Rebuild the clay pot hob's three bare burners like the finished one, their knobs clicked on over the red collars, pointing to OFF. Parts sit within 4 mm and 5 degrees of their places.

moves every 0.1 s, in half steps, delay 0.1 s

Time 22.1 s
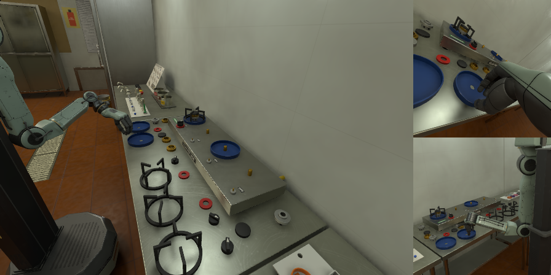C529 R383634504526596495595474481021t520536649i527576650m505576650r483576645e307607430

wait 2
R501506504
R502516511
R503526515500498502500
R505532515
R504532511
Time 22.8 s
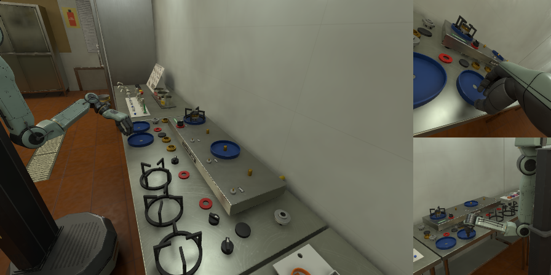C529 R384638506525597495595474482021t520536649i527576650m505576650r483576645e308606432

R501528504
R498520500
R498516500t500503499i500498499m500499500r500499500
R500510500t500506499i500494499m500496500r500496500
R500506500t500506500i500495500m500495500
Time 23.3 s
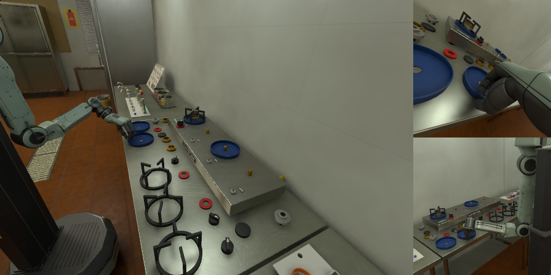C529 R384645507525597495595474482016t520539648i527573649m505574650r483575645e308606432

R500504500m500495500r500501500
Rt500504500i500496500m500495500
Rt500504500i500495500m500495500
Rt500504500i500495500m500495500
Rt500504500i500495500m500495500
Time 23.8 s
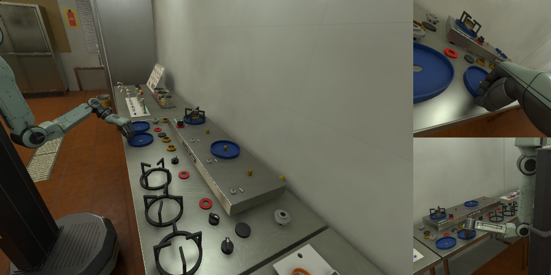C529 R384645507525597495595474482002t520545649i527566650m505567650r483576645e308606432

Rt500506498i500497499m500498499
Rt503525489i499487494m501493496r501497499
Rt506541478i499478489m501488493r501495498
Rt507546473i499473486m501485492r501494498
hold
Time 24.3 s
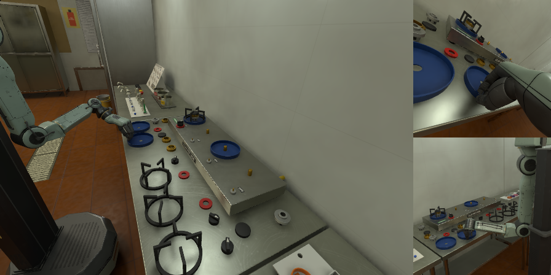C529 R384645507525597495595475482000t520549648i525565649m505566649r484574644e308607432

Ri501471485
Rm502485492
Rr500498500
R500498500
hold
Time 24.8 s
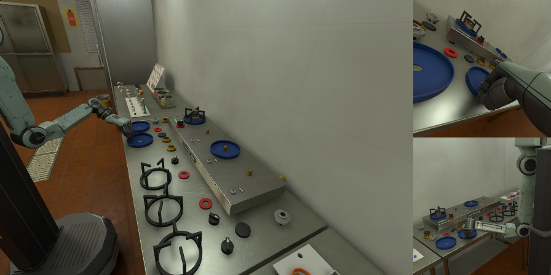C529 R384645507525597495595475482000t520550647i526565650m506565649r484572644e308606432

Rr500497499
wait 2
R504480501
R510460500
R531448499500500498500
R552442497
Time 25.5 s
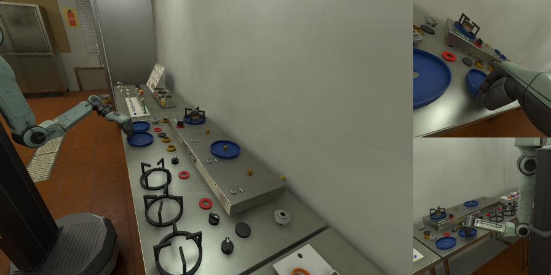C529 R389637507525597495595474482000t521550647i526566650m506565649r484571644e309606434

R571442495499498496500
R581446495499498494500t505543475i499469484r500498500
R585446496499496494500
R585444496499496494500
R583446494499496494500r500496499
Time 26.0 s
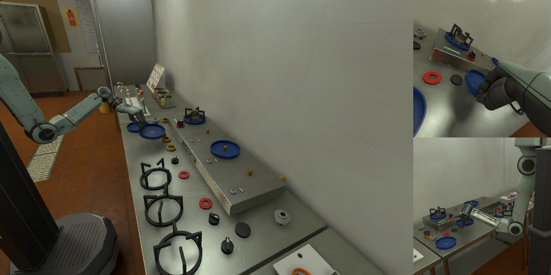C529 R409623506528596496595472485000t521550647i528566650m506565650r484571645e317605442

R583446494499494494500
R585448496499494494500
R589454497499494494500
R591470495499492494500
R595486494499490494500
